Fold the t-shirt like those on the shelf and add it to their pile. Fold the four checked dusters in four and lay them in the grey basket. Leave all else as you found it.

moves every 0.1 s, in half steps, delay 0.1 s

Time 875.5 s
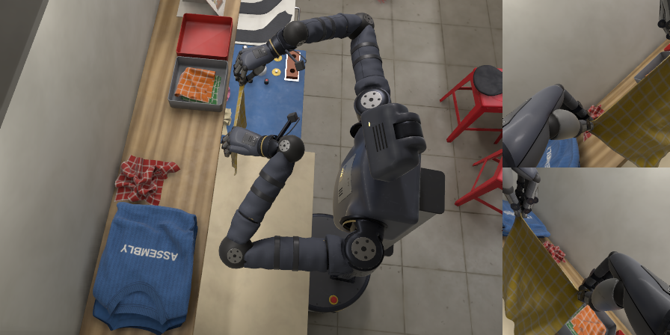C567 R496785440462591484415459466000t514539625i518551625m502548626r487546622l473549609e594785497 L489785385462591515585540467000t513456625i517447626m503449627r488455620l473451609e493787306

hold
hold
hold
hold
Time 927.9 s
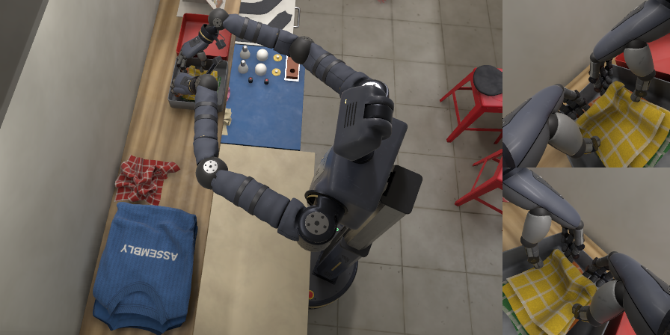C567 R449832485495597477405489472045t515517624i521577625m504577625r487577621l473578609e547802486 L446833465500597523588511454045t515483624i521423625m504424625r488423622l472421609e475785362

R496496501495500515500 L494496498509502516500
R496496501495500515500 L496496499507500515500
R496496501494500517500 L496496499507500515500
R496498501494500517500 L494498500507500515500e496500492
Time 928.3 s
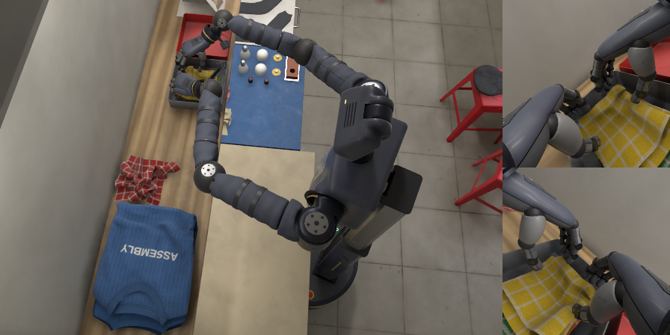C567 R447832485484595474407477473045t515517624i521577625m504577625r487577621l473578609e551806487 L445832465489595529586524455045t515483624i521423625m504424625r488423622l472421609e473786359

R495498502496500518500 L496500501507500515500
R495498502495500520500e515516505 L496496499509500518500
R495498502494500519500 L496498499511500518500
R496500501494500519500 L496498499511500518500
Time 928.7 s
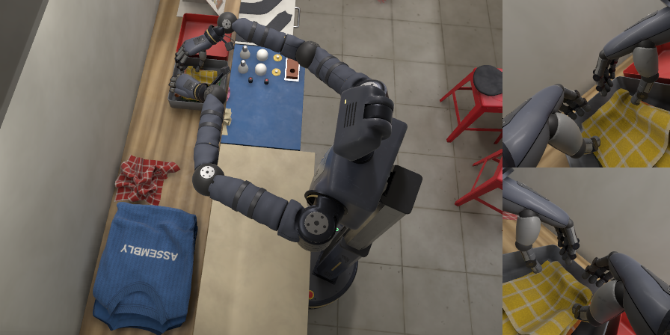C567 R445831486470591470411463474045t515517624i521577625m504577625r487577621l473578609e554810487 L443831465477591535582538457045t515483624i521423625m504424625r488423622l472421609e472787357

R494498500495500520500 L494498498509500518500
R494498500494500517500 L492498499509500516500e498506493
R496498501495500515500 L494498500508500513500
R496498501496500511500 L496496501505500510500
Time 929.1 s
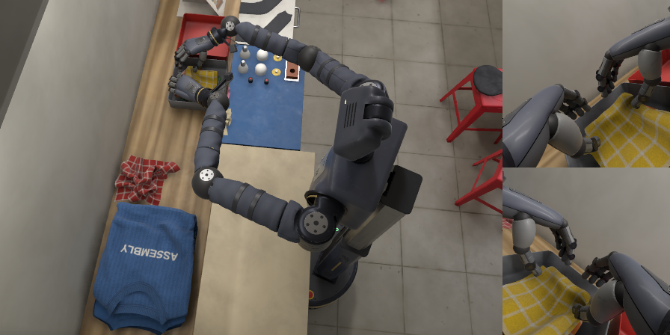C567 R444830486459585467417450476045t515517624i521577625m504577625r487577621l473578609e556815486 L441830466466584542576551460045t515483624i521423625m504424625r488423622l472421609e472789355

R494494500497500508500 L496498501502500507500
R496492501 L496494501501500503500
R496490499 L496490499
R496486499 L496486499
